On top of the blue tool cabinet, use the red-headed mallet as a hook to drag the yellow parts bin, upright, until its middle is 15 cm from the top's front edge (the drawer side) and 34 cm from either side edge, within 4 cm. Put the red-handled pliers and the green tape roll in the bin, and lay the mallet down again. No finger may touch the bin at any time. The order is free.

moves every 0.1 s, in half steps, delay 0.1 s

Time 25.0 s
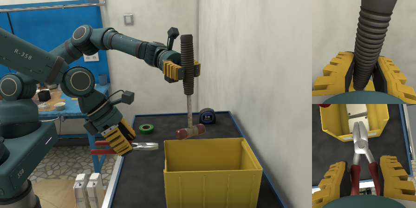C523 R479581388552586498497500400042e383496371 L521542405542508410409499457026e431531496

L502500482
hold
L501500501
hold
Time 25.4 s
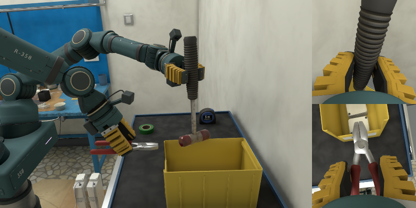C523 R479581388552586498497500400042e383496371 L522542401543507410410500456026e432532494

L500502500
L499512501
L499526501
L500550500
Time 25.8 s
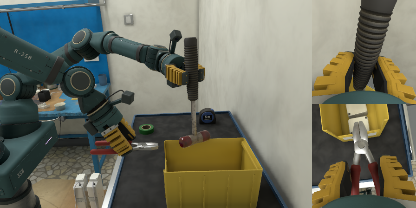C523 R478581388552586498497500400042e383496371 L522544401543507410410500456026e433533494

L500570500499498501500
L499584501
L497580505
L494570514497500500500
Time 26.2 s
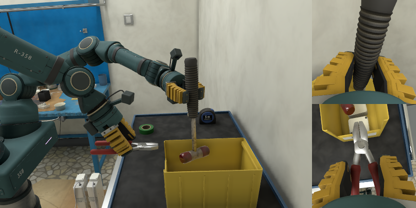C523 R479581388552586498497500400042e383496371 L522560401544507411411499455026e437544499

L490552525
L485532543
L480516556e496518571
L471506563e490508579
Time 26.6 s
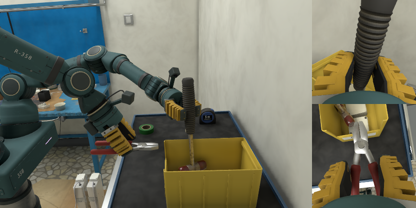C523 R479581388551586498497500400042e383496371 L519570407545506411411499455026e438551511

L464502564
L460498560
L454498560
L453498558
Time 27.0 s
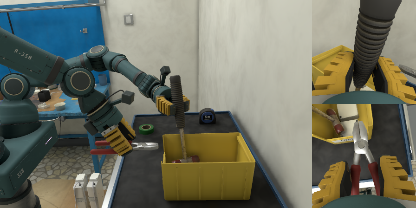C523 R479581388551586498497500400042e383496371 L510571422545506411411499455026e434552528

L453498558
L452498554
L452498554
L452498554
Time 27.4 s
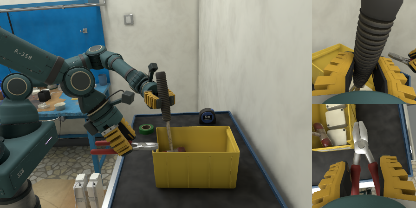C523 R479581388551586498497500400042e383496371 L501571433545507411411499455026e427554544

L450498555
L450498552
L449500554
L452500551
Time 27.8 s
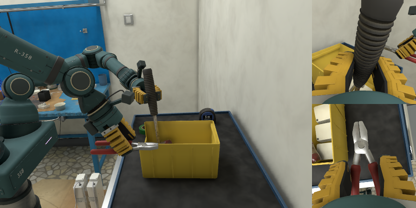C523 R479581388551586498497500400042e383496371 L491571445545507411411499455026e417555557

L455500548
L465498536
L476498521
hold
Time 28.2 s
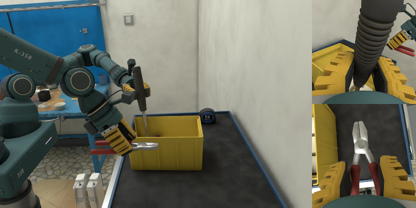C523 R478581388552586498497500400042e383496371 L482571454545506411411499455026e410554564

L497500503
hold
hold
L507496493501502501500
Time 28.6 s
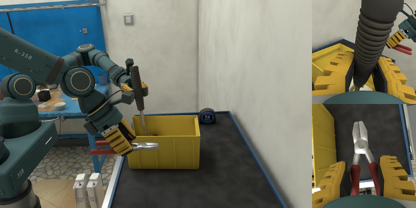C523 R479581388552586498497500400042e383496371 L481571454544506411410499456026e409555565

L518490487504504502500
L533482476508506503500
L541476468511506503500
L543464467513506502500
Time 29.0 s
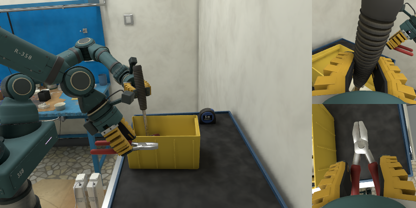C523 R479581388552586498497500400042e383496371 L487569451541511409409498459026e413538554

L540452470514506504500
L527430476511504503500
L515412484510500502500
L507412499510498502500
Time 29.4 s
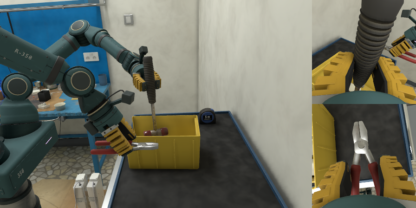C523 R479582388551586498497500400042e383496371 L494557445536520409407499463026e412519538

L506418519507496502500
L503450551506492500500
L501474579504490502500
L500494599504490502500
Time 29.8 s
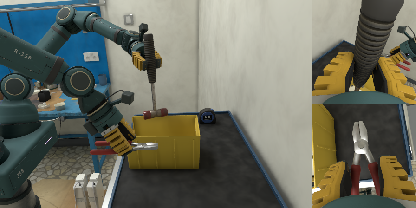C523 R479582388551586498497500400042e383496371 L495543452540526412409500459025e403508536

L500506605503490500500
L498524600503492500500
L499538598501494501500
L500546596501496501500
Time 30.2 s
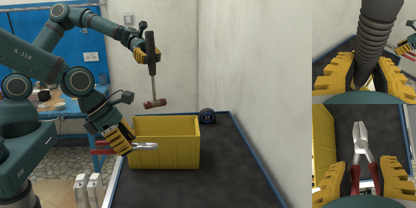C523 R479581388552586498497500400042e383496371 L494547476546529416412500452025e396507542

L500550596503496500500
L499552598503496500500e491522538
L498552591501496501500
L499556586501496501500
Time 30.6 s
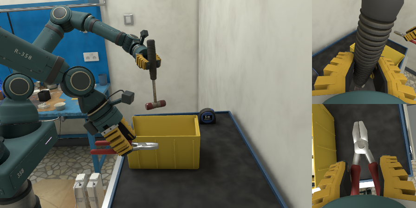C523 R479581388552586498497500400042e383496371 L494557494548530418414500450025e393511550

L500556572503496500500
L502558547504496502500
L502560523503494503500
L509556498507494505500
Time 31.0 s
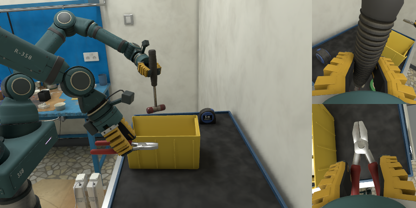C523 R479581388552586498497500400042e383496371 L494569507550532420415501447025e395517555

L514546480514492509500
L525530462522492513500
L531518451527490516500
L538522450530490519500
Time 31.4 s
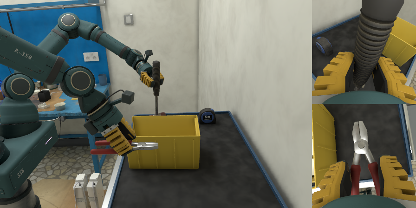C523 R478581388552586498497500400042e383496371 L498578502551546427418501443026e401515547

R503500503 L544528453529490520500
R509500516 L545534457529488520500
R517500531 L545538454527488521500
R529500554500502500500 L545540454527488521500
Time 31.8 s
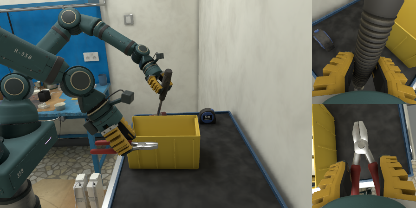C523 R479581390552586498497500400042e385497372 L507583491548568444423503437026e411512528

R541502573500504500500 L543544459526490523500
R549502591500504500500 L543550461526490523500
R550502595500504500500 L542554466527490524500
R551500596500504500500 L539560468527490524500
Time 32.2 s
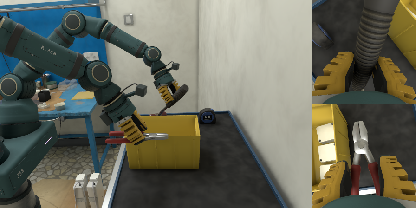C523 R488582406551586497494500400042e397500379 L517592483539584463427504432025e423518507

R551500594500504500500 L534564472527492524500
R549502591500504500500 L530570479525492526500
R543502585 L526572485525492526500
R533500564499502499500 L520572490524494524500
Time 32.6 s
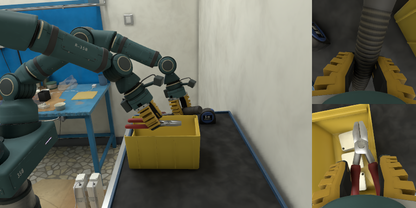C523 R499583426551586496491500400042e409507391 L524606477524596484430505429025e434536490

R520498541 L513568494520496522500
R508498517 L507552496516498518500
L503536497511498512524
L501516499
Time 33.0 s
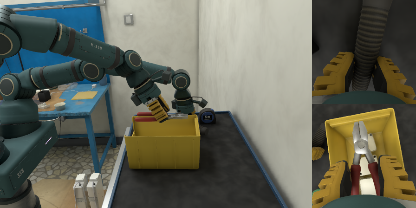C523 R503583434551586495491499400042e412509395 L527619476508600500431506428025e440560485

hold
R500500500 L500504500
hold
hold
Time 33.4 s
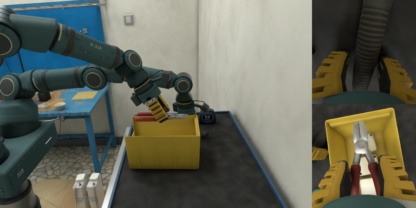C523 R503583434551586495491500400042e412509395 L527620476508600500431505428045e440561485

hold
R499498501
hold
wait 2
R500510500 L499486499
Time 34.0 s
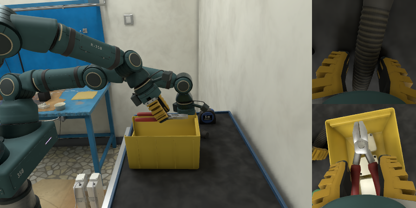C523 R503583434551586495491500400042e412509395 L527620476508600500431505428045e440561485

R500524500 L499472499500500500503
R499544501 L497450500
R497558500 L494436503500502500515
R499568501500498500500 L477438504501506501500
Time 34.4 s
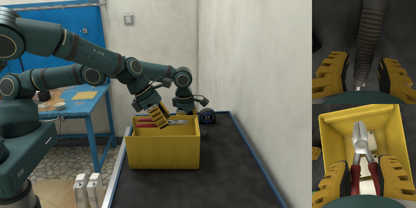C523 R503591434551586495490500400042e414511396 L527611476508600500431505428045e439555485

R499572501 L458446508501510504528
R497562500 L440462508501516504500
R497552500500498500500 L424476511501520504500
R499546501 L411482512500522506510
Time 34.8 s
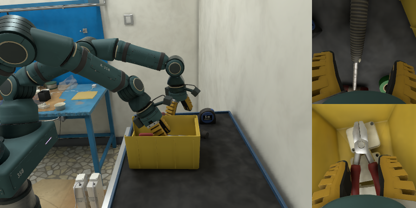C523 R503607434551586495492499400042e419516399 L512602478505600499422504438079e431531486

R500540500 L403484514501524507500
R499530499 L403494514501522507500
R499520499 L409508515501520507500
R499512501500500500515 L423524513503514506500e469460519
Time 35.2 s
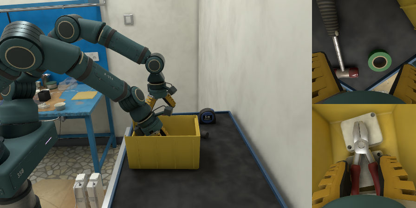C523 R503613434551586496492500400042e421519400 L495601481502600499414501449084e419513490

L439544509501508504500
L460550506
L474540504
L486522502
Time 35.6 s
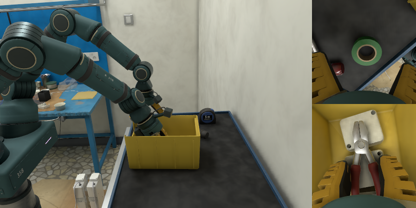C523 R503613434551586495492500400053e421519401 L485610482500600500412500453084e417510492

L493510501
hold
hold
R500496500
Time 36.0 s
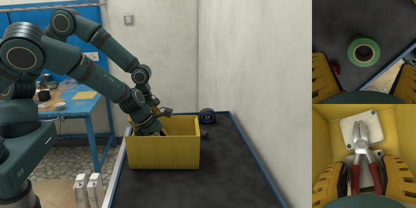C523 R503613434551586495492500400051e422519401 L484611482500600500412500452084e417511492

R500486500
R500466500
R500442500
R500420500
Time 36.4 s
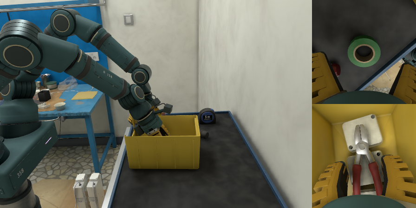C523 R503606434551586496492500400051e419516399 L484611482500600500412500452084e417511492

R500404497
R495402491
R489412478
R476428458
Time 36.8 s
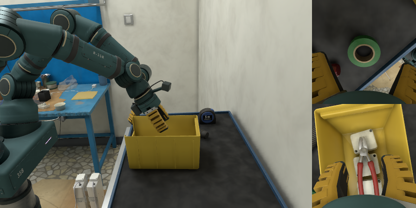C523 R501586432551586496492500400051e411508394 L484611482500600500412500452084e418511492

R462452430
R451466415
R449474406
R447474405
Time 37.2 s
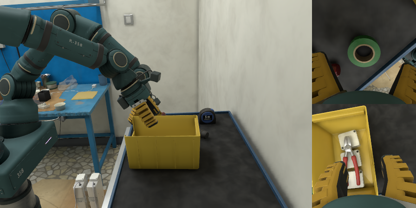C523 R492577415552586496492500400051e398500383 L484611482500600500412500452084e418511492

R447476408
R447476411
R450476411
R459480427
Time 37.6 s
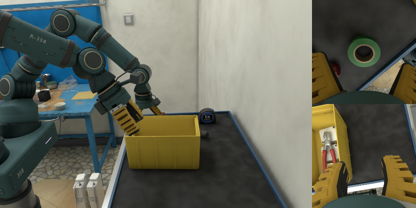C523 R481572395552586496492500400051e382494375 L484611482500600500412500452084e418511492

R472488447
R483494469
R494496487
hold
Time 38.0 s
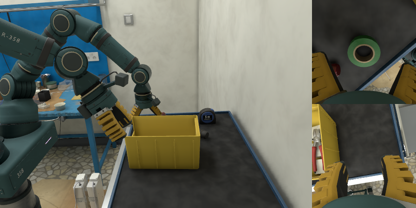C523 R476570387551586496492500400051e376493373 L484611482500600500412500452084e417511492

R500500500
hold
L500502500
L500508500
L500516500
L501524499
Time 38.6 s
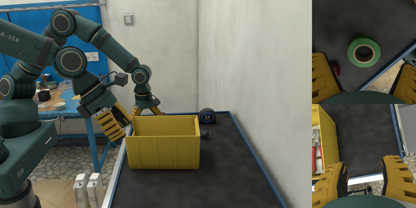C523 R476570387551586496492500400051e376493373 L484612482500600500412500452084e418511491

L501530499
L500532497
L499528499
L500520500
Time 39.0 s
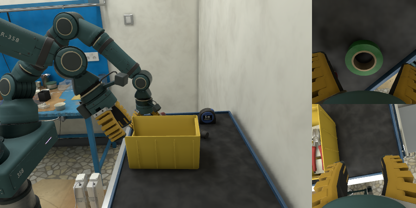C523 R476570387551586496492500400051e376493373 L484618482500600500412500452084e421515490

L500512500
hold
hold
L500500500500500500460
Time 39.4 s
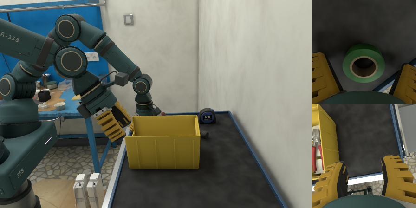C523 R476570387551586496492500400051e376493373 L484620482500600500412500452084e421515490

L500500500500500500460
L500500500500500500460
L500500500500500500460
L500500500500500500460
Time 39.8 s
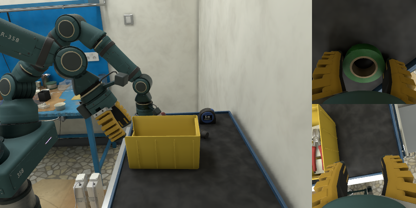C523 R476570387551586496492500400051e376493373 L484620482500600500412500452056e422515490

L500500500500500500490
L501498499500500500490
L500488497500500500490
L502472496
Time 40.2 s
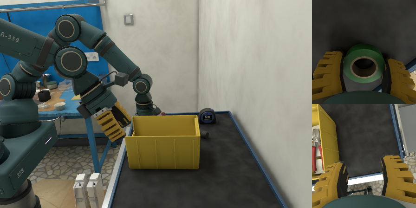C523 R476570387551586496492500400051e376493373 L484619481500600500412500452056e421515490

L500448492
L502428485
L506412473
L508406464500498500500
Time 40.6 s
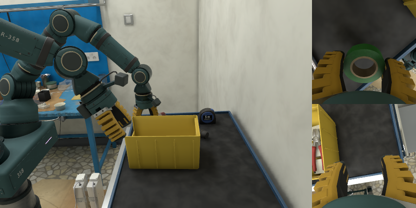C523 R476570387551586496492500400051e376493373 L485605478500600500412500452056e416509489

L508404455
L509406449501498501500
L512422438501498501500
L516444427500496500500
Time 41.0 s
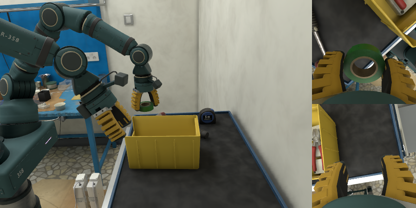C523 R476570387551586495492500400051e376493373 L487584465500600500413500451056e411505485

L518470412
L518490400500498500500
L519500398500498500500
L518502403
